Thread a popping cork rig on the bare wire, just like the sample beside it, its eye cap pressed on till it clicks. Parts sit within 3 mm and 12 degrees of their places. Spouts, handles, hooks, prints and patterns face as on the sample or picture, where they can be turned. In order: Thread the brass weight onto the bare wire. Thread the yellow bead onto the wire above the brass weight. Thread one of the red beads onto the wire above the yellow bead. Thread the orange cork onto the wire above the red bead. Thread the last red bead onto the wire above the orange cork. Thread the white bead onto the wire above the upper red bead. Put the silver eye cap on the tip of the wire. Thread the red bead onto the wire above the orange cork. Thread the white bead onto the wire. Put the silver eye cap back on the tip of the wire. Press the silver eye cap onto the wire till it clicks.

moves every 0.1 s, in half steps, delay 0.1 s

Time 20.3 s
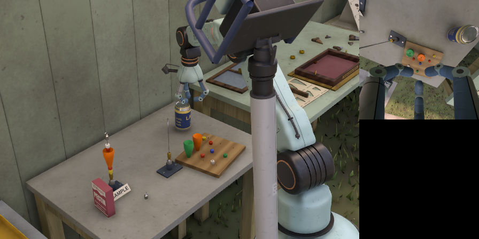C531 R504717647499600500571501570026t500479632i519510633m482510633e542630572

R532594542502506499500
R525600532502506499500
R522602527500506500500
R521602525500506500500
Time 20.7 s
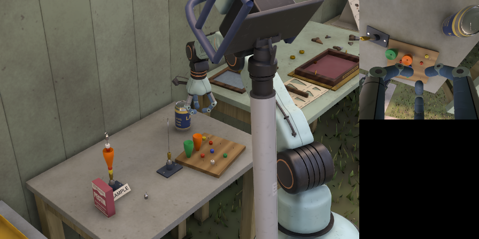C531 R512736657500600500575500566026t500479632i519511633m482510633e543642582

R520598523503506501500
R517590523503506501500
R513568516
R509546511
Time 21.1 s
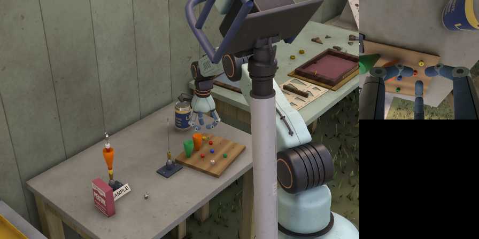C531 R516758662500600500578500563026t500479632i519511633m482510633e543655590

R505520504
R501506502
R500500500
hold
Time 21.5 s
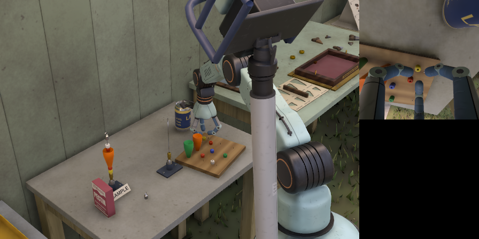C531 R517764664500600500578500563026t500479632i519511633m482510633e543659592

hold
R501510497
R500520496
R498526497
R499526498
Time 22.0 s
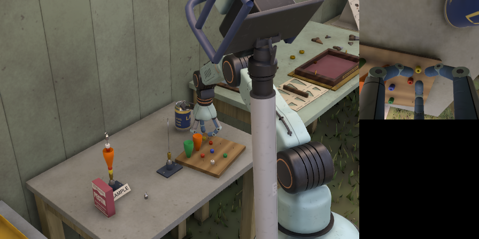C531 R517766663500600500578500563026t500479632i519511633m482510633e543660592

R500524500
R500518500
R500512500
hold
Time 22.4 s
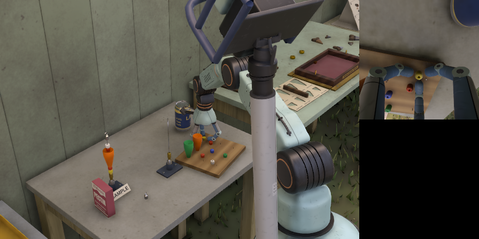C531 R517771663500600500578500563026t500479632i519511633m482510633e543663593

R500500500
hold
Rt500505500i496498500m504497500
hold
Rt500505500i496498500m504498500
Rt500504500i496498500m504498500
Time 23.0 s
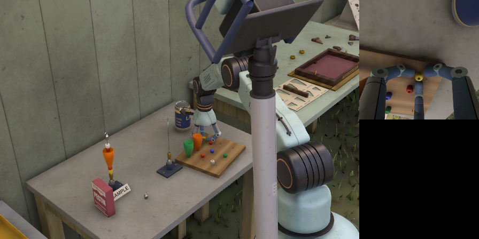C531 R517772663500600500578500563020t500483632i516509633m485509633e543663593

Rt500504500i496498500m504498500
Rt500504500i496497500m504498500
Rt500500499i499499499m501499499
Rt500501498i496498497m504498497
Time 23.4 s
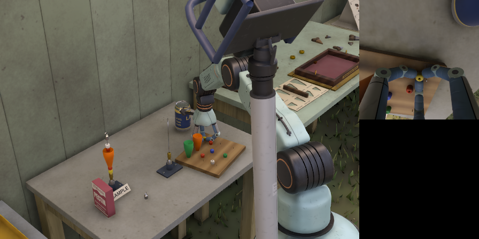C531 R517771663500600500578500563012t500487633i513507633m488507633e543663593

Ri496498496m504498496
Ri496498497m504498497
hold
Rt500502499
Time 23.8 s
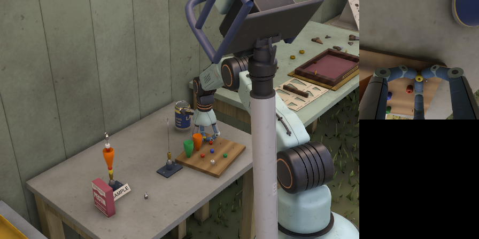C531 R517772663500600500578500563012t500486632i512507632m488506632e543663593

hold
R500498500
R500484500
R498466497
R491442489
R484424479500498500500
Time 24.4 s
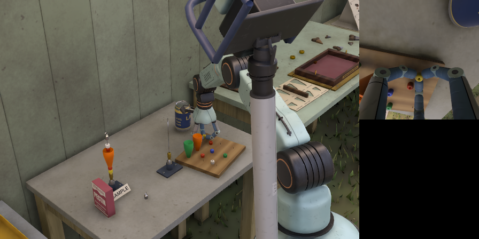C531 R517768663500600500578500563012t500486632i512507632m488506632e543660592

R473414467500496500500
R465410458499494498500
R463412454497494499500
R463414454498494501500
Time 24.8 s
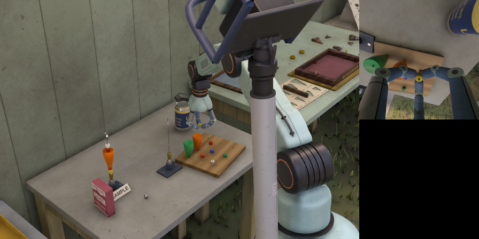C531 R511750656500600501576500565012t500486632i512507632m488506632e541646585

R464412456500492500500
R463412454500492500500
R460418449497492499500
R455424445497492499500i497498499m502498499
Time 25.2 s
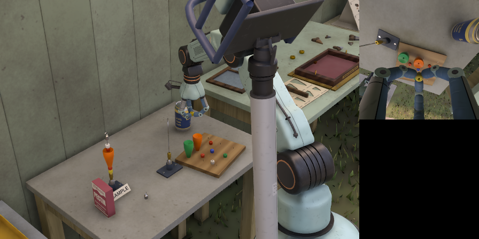C531 R503731646500600501572500569012t500486632i512507632m488506632e541633574

R449436437498494501500
R445448430500494500500
R444466428499494498500
R444480433498494501500
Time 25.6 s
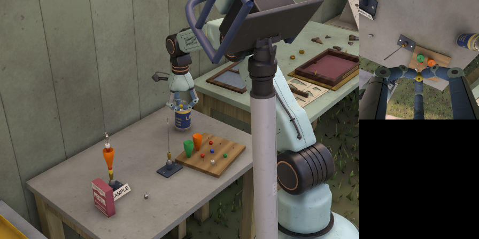C531 R493716632500600501569500573012t500486632i512507633m488506632e539624563

R457492448498496501500
R473496467
R487500484
hold
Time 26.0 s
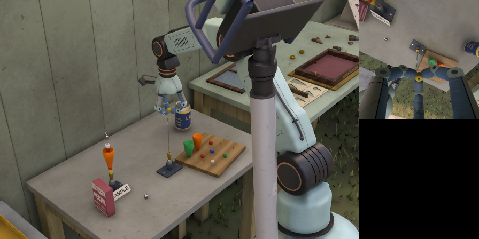C531 R484713620500600500566500575012t500486632i512507633m488506632e537621557

hold
hold
hold
R500512500
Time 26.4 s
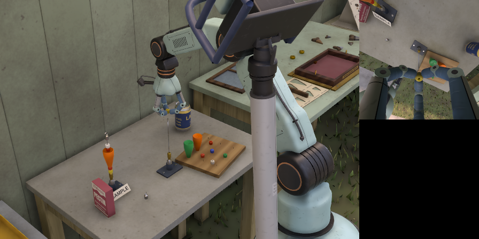C531 R483713619500600500566500575012t500486632i512507633m488506632e536621557

R500524500
R500526500
R500522500
R502520499
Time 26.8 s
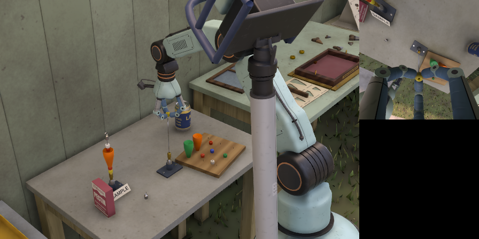C531 R483717619500600500566500575012t500486632i512507633m488506632e536622558

R502522499
R500534500
R500550500
R500564500
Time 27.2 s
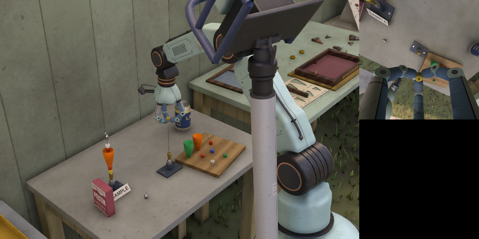C531 R483723619500600500567500575012t500486632i512507633m488506632e535624559

R500570500
R500558500
R500540500
R502518499
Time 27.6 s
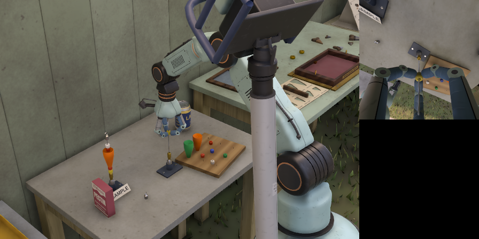C531 R483737619500600500567500575012t500486632i512507633m488506632e531629563

hold
R500500500
hold
Ri498498498m503499499
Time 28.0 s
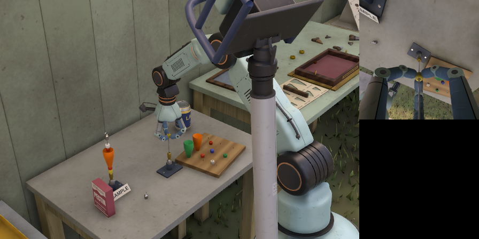C531 R483739619500600500567500575012t500486632i512507633m488506632e531630564

Rt500501500i499499500m501500500
Rt500499500i501501500m499500500
Rt500497500i503502500m497501500
Rt500496500
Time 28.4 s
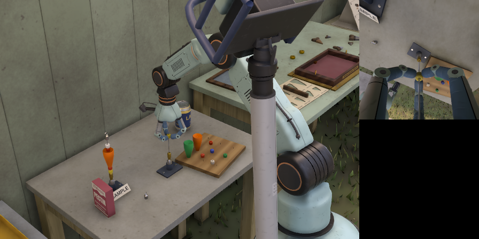C531 R483739619500600500567500575014t500485632i513507633m487506633e531630564

Rm498501500
Rt500499500i501501500m498502500
hold
hold
hold
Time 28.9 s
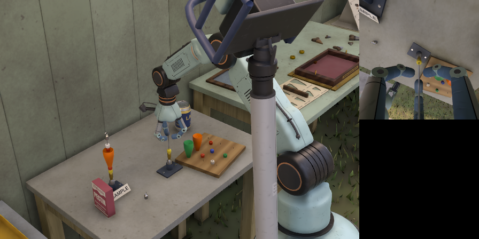C531 R483739619500600500567500575020t500482632i516509633m484509633e531630564

R500484500t500497500i502502500m498502500
R500464500
R500438500
R500418500
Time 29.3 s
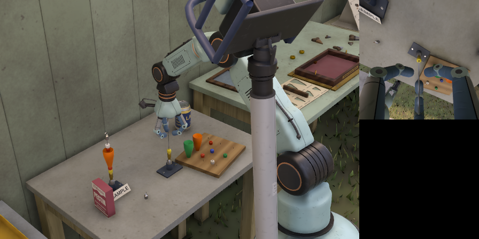C531 R483734619500600500567500575025t500479632i517510633m483510633e532628563

R505406504i501500500
R513406511
R536434532500510500500
R560470554500522500500
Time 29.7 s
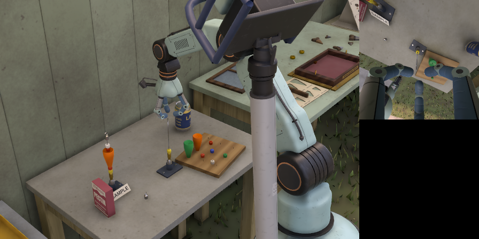C531 R485714621499600500567500574026t500479632i518510633m482511633e537622558

R576490567499526498500
R580498570499524498500
R580504570500526500500
R577510569500528500500
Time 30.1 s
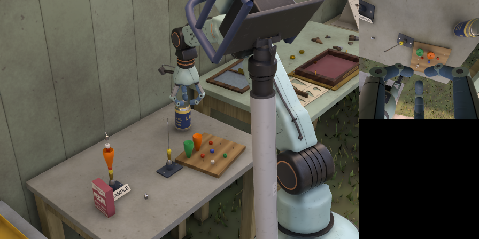C531 R501712636500600500580501560026t500479632i518510633m482511633e542622563

R576522567502530499500
R572538563502530499500
R559560552502532499500
R546578541502534499500
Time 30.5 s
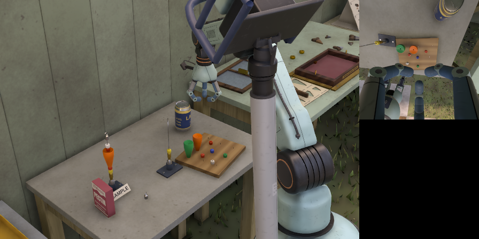C531 R517718650499600500591501541026t500479632i518510633m482511633e548628572

R531594526500532500500
R518602515500528500500
R507606505502526499500
R501602502502526499500
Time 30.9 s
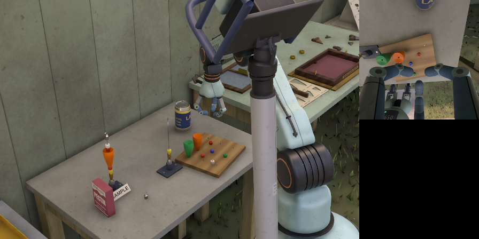C531 R523739656500600499598500518026t500479632i518510633m482511633e548637581

R499596498500524500500
R499590498500522500500
R500568500503516501500
R500544500503510501500
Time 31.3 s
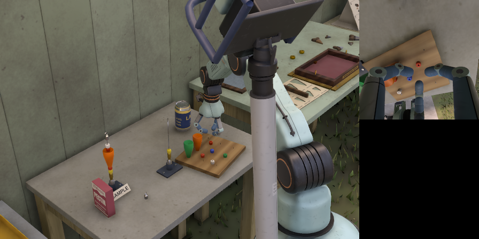C531 R523760656500600499600500501026t500479632i518510633m482511633e546647587

R499522498
hold
hold
hold
hold
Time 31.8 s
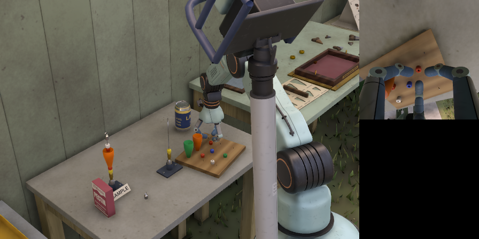C531 R523764656500600500600500498026t500479632i518510633m482511633e546650589

R501508497
R501520497
R499524498
R499524498
R499522498
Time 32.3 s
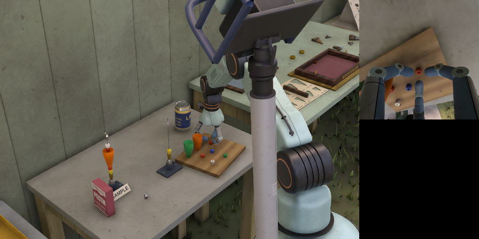C531 R523767655500600500600500498026t500479632i518510633m482511633e545652589

R500520500
hold
R500504500
hold
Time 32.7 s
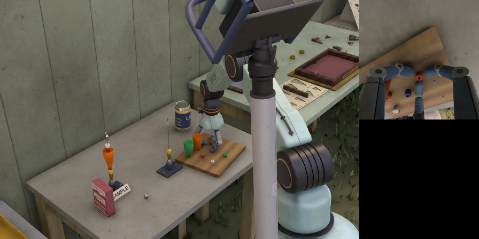C531 R523771655500600500600500498026t500479632i518510633m482511633e545654591

hold
Rt500505500i495497500m504497500
hold
Rt500505500i495497500m504497500
Rt500504500i495497500m505497500
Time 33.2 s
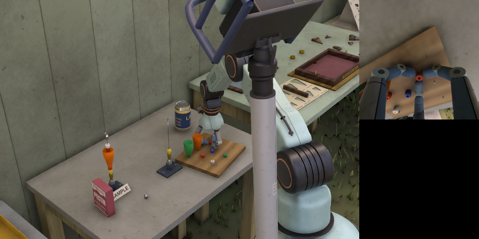C531 R523771655500600500600500498018t500483632i514508633m485508633e545654591

Rt500504500i495497500m505498500
Rt500501500i499500499m502499499
Rt500500499i497498497m503499497
Rt500502498i495497496m504498496
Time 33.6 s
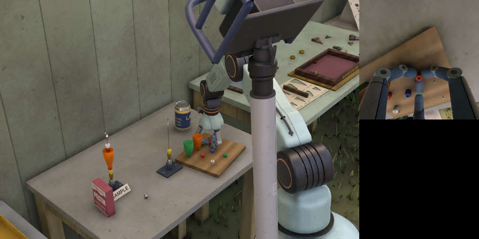C531 R523771655500600501600500498013t500486633i512507633m488507633e545654590

Rt500502498
Ri496498497m503498498
hold
hold
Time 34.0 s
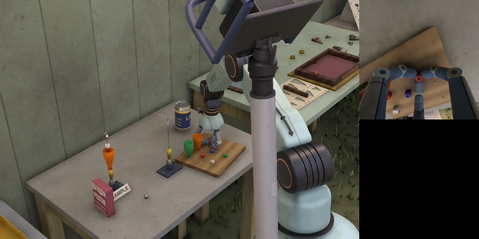C531 R523771655500600500600500498012t500485632i511506632m488506632e545654591

R500484500
R500466500
R498444497500496500500
R495426496500490500500
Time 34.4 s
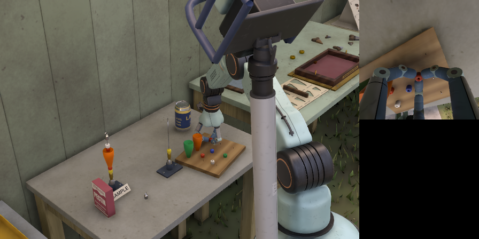C531 R523766655500600501600500498012t500485632i511506632m488506632e545652589

R492408493500482500500
R490402490497476499500
R487398489497472499500
R485398490500472500500
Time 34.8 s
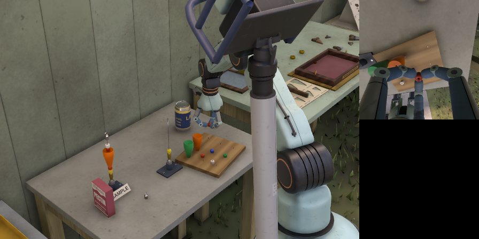C531 R521746653500600500599500513012t500485632i511506632m488506632e546641583

R481400483500470500500
R472402474499468498500
R459416463499466498500
R445428455497466499500
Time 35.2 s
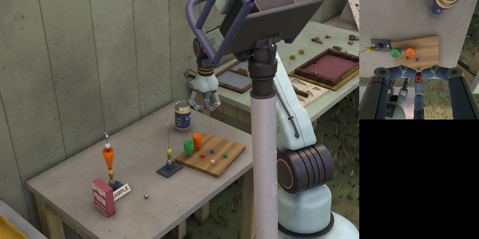C531 R516724648500600501593500536012t500485632i511506632m488506632e547630575

R435448445498466501500
R429466439500468500500
R423482435500470500500
R421492432498472501500
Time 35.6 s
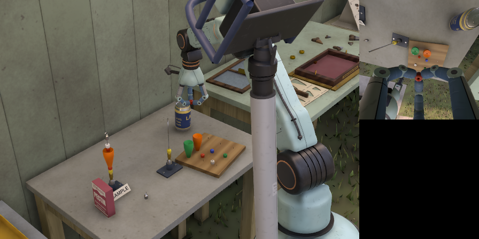C531 R502714636500600501581500558012t500485632i511506632m488506632e544623565

R426498436498474501500
R431500442500476500500
R448502456500482500500
R466500471498490501500i497498499m502498499
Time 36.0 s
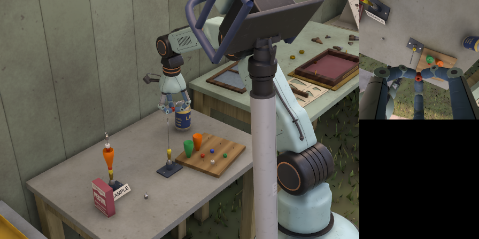C531 R486714622500600501569499573012t500485632i511506632m488506632e538621558

R485500485498494501500
hold
hold
hold
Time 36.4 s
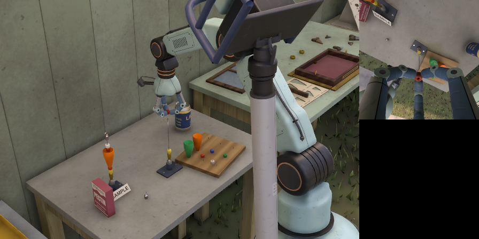C531 R483714619500600500566500575012t500485632i512506633m488506632e536621557

hold
R498510501
R497522502
R498524501
R501522502
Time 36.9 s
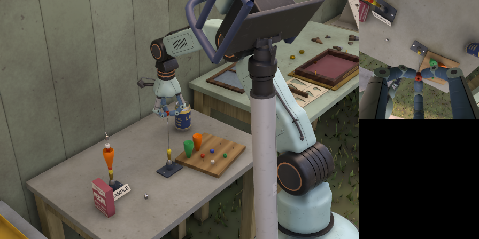C531 R483716619500600500566500575012t500485632i512506633m487506632e536622558

R501520502
R500522500
R499536498
R500552500
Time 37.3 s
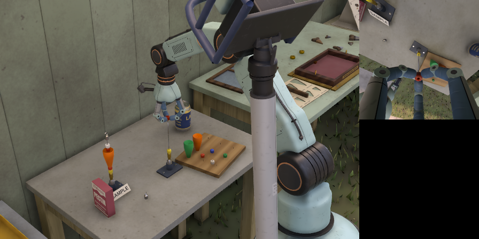C531 R483721619500600500566500575012t500485632i512506633m487506632e535623559

R500566500
R500568500
R500558500
R500540500
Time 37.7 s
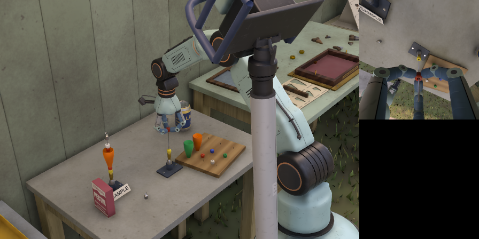C531 R483734619500600500566500575012t500485632i512506633m487506632e532628562

R500520500
hold
hold
hold
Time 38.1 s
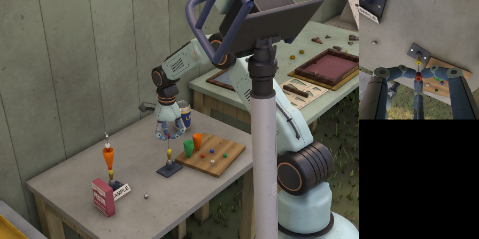C531 R483739620500600500566500575012t500485632i511506633m487506632e531630564

Rt500501499i499499499m502500499
Rt500499500i499500500m501500500
Rt500498500i502501500m498501500
Rt500497500i503502500m497501500
hold
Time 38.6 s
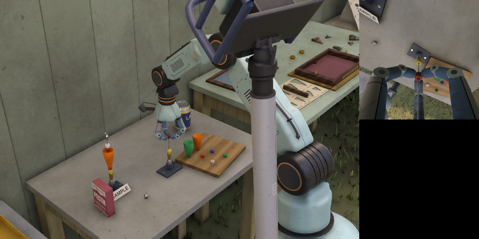C531 R483739620500600500566500575014t500484632i512506633m487506633e531630564

Rt500499500i503502500m498501500
Rm499502500
hold
hold
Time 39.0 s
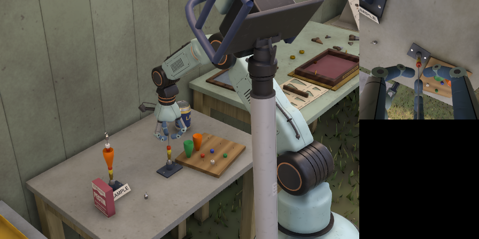C531 R483739620500600500566500575020t500482632i516509633m484509633e531630564

hold
R500484500t500488501i510506500m490506500
R500466500t500486501i512507500m488507500
R500442500
R502420499
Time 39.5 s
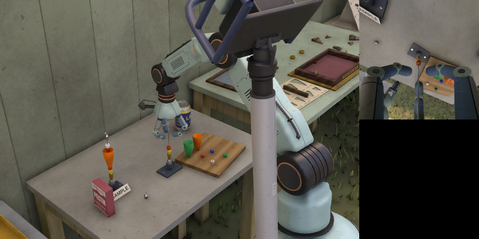C531 R483736620500600500566500575038t500473633i523513633m477513633e532628563

R503406501
R502408503500504500500
R508434510500516500500
R515466515499526498500
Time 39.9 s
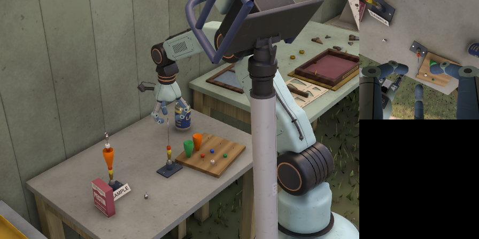C531 R483717620499600501567500574048t500468633i528516633m472516633e536622558

R517488518499532498500
R518496520500536500500
R522504520500536500500
R527514524500536500500
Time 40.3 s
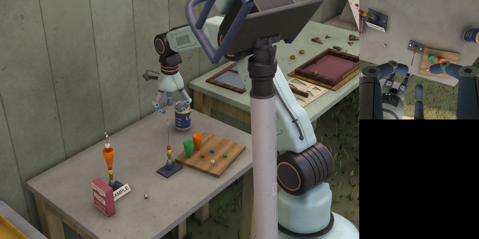C531 R487712623500600500582500557048t500468633i528516633m472516633e538621559

R534540532500530500500
R540564539500526500500
R541576541500522500500
R544582542500520500500
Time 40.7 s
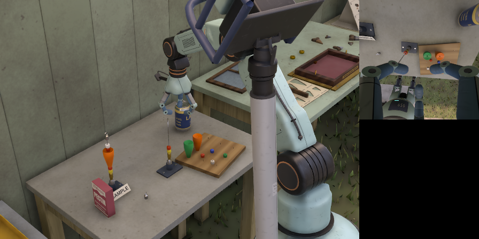C531 R494720630500600500593500536048t500468633i528516633m472516633e539625564

R544582542500520500500
R543582540502520499500
R542578538503518501500
R538570536503516501500
